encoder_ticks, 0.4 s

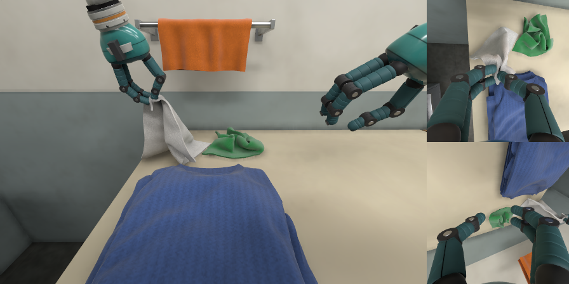R joints 62 80 -53 115 89 -56 -46, 482 -224 983, 36 39 -85, -16 92 36, 44, tips 0 -31 145, 12 30 146, -12 30 146. L joints 89 51 -73 78 -95 66 -45, 625 150 992, 35 -19 -92, -6 -98 18, 0, tips 0 7 142, 12 -10 145, -12 -10 145. Torso joints 486. Base. Head 0 26. Camera 200 0 1074, 90 0 -44, 0 -100 0
2755,2957,1445,3355,3058,1410,1529,44,0,-31,145,12,30,146,-12,30,146,3057,2630,1222,2937,972,2803,1541,0,0,7,142,12,-10,145,-12,-10,145,486,0,0,2048,2047,2342

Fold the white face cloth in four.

2755,2957,1445,3354,3057,1410,1529,44,0,-31,145,12,30,146,-12,30,146,3071,2684,1257,3016,956,2770,1561,0,0,-14,130,12,9,136,-12,7,136,486,0,0,2048,2047,2342
